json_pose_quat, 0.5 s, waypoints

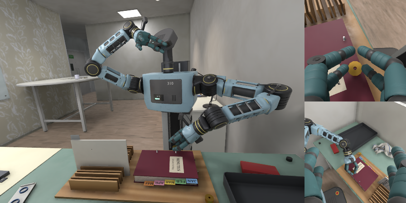R 257 3 523, 42 76 -49, 89 -44 9, 112, tips 19 -66 131, 19 66 131, -19 66 131, -19 -66 131. L 334 115 91, -4 -76 -64, -100 5 0, 2, tips 19 11 129, 19 -8 127, -19 -19 131, -19 19 131. Base. Camera 896 298 438, -87 -43 -24, -43 90 -6
{"right": {"position": [0.257, 0.003, 0.523], "rotation": [0.232, -0.720, -0.478, -0.447], "gripper": 0.112, "thumb": [0.019, -0.066, 0.131], "index": [0.019, 0.066, 0.131], "middle": [-0.019, 0.066, 0.131], "ring": [-0.019, -0.066, 0.131]}, "left": {"position": [0.334, 0.115, 0.091], "rotation": [0.306, 0.625, -0.656, 0.291], "gripper": 0.002, "thumb": [0.019, 0.011, 0.129], "index": [0.019, -0.008, 0.127], "middle": [-0.019, -0.019, 0.131], "ring": [-0.019, 0.019, 0.131]}, "base": [0.000, 0.000, 0.000]}

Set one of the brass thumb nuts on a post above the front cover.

{"right": {"rotation": [0.232, -0.720, -0.477, -0.447]}, "left": {"position": [0.334, 0.114, 0.090], "rotation": [0.306, 0.625, -0.657, 0.290], "gripper": 0.000, "thumb": [0.019, 0.007, 0.127], "index": [0.019, -0.003, 0.125], "middle": [-0.019, -0.003, 0.124], "ring": [-0.019, 0.003, 0.124]}}
